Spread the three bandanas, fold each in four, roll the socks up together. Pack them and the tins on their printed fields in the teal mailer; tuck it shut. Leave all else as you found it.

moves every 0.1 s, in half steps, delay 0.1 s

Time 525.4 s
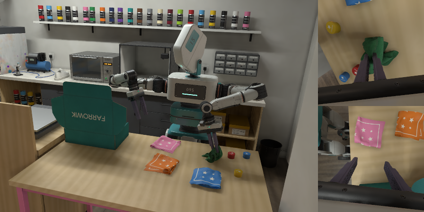C518 R482644628531594485457500410080e429606701 L589674576531594487414534538012e640587590

L479494511489504476500
L480498510490504477500
L480502510490504477500
L480506510489504479500
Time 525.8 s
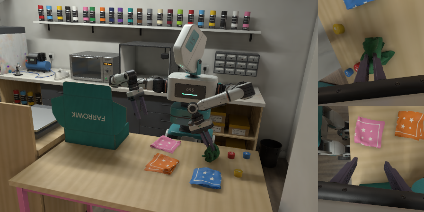C518 R482644628531594485457500410080e429606701 L584673579547585478423552537012e622586589

L480512510490504480500
L482514509491504482500
L482514509489504483500
L482516509488504481500
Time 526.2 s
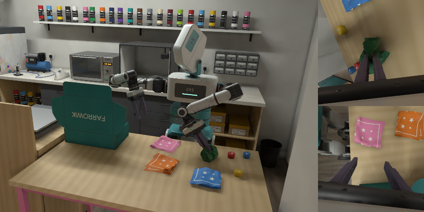C518 R482644628531594485457500410080e429606701 L580675581559575471433566534011e606589590

L480516510490504480500e426512522
L482514509492504483500e431506525
L483510508492504486500e444510523
L489508506494502489500e461510518
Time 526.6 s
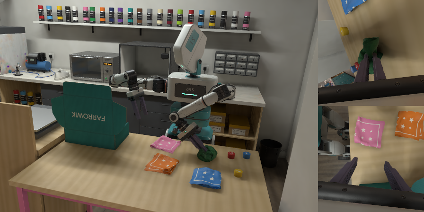C518 R482644628531594485457500410080e429605701 L576678583568564464444577531011e591592594

L492506506497502492500
hold
hold
L502500499499500498500
